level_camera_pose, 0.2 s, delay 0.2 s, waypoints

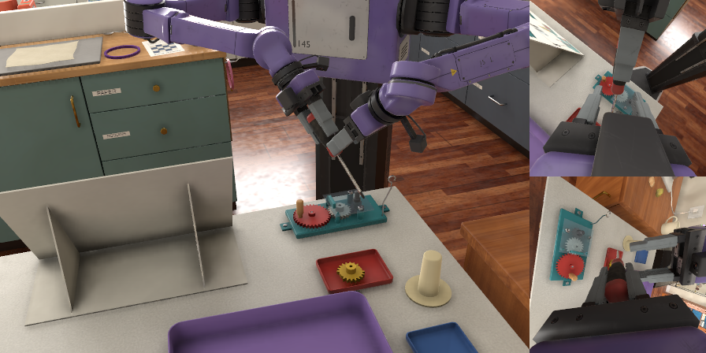R 93 506 979, 48 72 -51, 50 -70 -52, 30. L 130 505 938, -46 74 48, 73 1 68, 55. Base. Camera 730, -3 52 85, 100 6 0
R523627495548572449550430448030 L532626484454574548573501568055 B500500500

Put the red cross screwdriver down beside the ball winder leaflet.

R523626495548572450550430449020 L528633489454574548573501568055
